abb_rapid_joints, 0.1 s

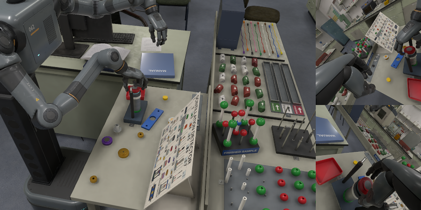R joints 30 20 -58 112 11 -80 45, 483 74 170, 1 0 -100, 88 48 0, 58, tips 17 9 124, 27 84 125, 6 84 125, -13 40 64. L joints 17 61 -3 118 76 -78 -6, 546 292 309, 0 0 -100, -76 65 0, 24, tips 17 -26 123, 25 -67 124, 6 -67 125, -13 -40 67. Torso joints 754. Base. Camera 769 -923 958, -13 74 -66, 98 18 2
T_ROB_R: MoveAbsJ [30.5,20.5,-58.1,112.5,11.3,-79.8,44.8], vmax, fine, tool0;
T_ROB_R: g_MoveTo 58.4;
T_ROB_R: Set_thumb [17.1,9.0,123.7];
T_ROB_R: Set_index [26.9,83.9,124.7];
T_ROB_R: Set_middle [5.6,84.0,124.7];
T_ROB_R: Set_ring [-13.2,40.5,63.5];
T_ROB_L: MoveAbsJ [16.6,61.3,-2.7,117.7,75.6,-77.9,-6.4], vmax, fine, tool0;
T_ROB_L: g_MoveTo 24.0;
T_ROB_L: Set_thumb [16.7,-26.2,123.4];
T_ROB_L: Set_index [25.3,-66.6,124.4];
T_ROB_L: Set_middle [5.6,-66.8,124.8];
T_ROB_L: Set_ring [-13.1,-40.2,66.6];
Set_torso [754.2];
Set_base [0.0,0.0,0.0];

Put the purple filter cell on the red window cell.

T_ROB_R: MoveAbsJ [30.9,20.6,-57.0,115.7,12.1,-83.2,44.8], vmax, fine, tool0;
T_ROB_R: g_MoveTo 59.1;
T_ROB_R: Set_thumb [16.8,8.3,123.7];
T_ROB_R: Set_index [27.3,84.2,124.7];
T_ROB_R: Set_middle [5.6,84.2,124.7];
T_ROB_R: Set_ring [-13.3,40.2,65.5];
T_ROB_L: MoveAbsJ [16.5,61.3,-2.6,117.8,75.7,-77.9,-6.4], vmax, fine, tool0;
T_ROB_L: Set_thumb [16.8,-25.7,123.4];
T_ROB_L: Set_index [25.3,-67.3,124.4];
T_ROB_L: Set_middle [5.6,-66.7,124.8];
T_ROB_L: Set_ring [-13.1,-40.2,66.7];
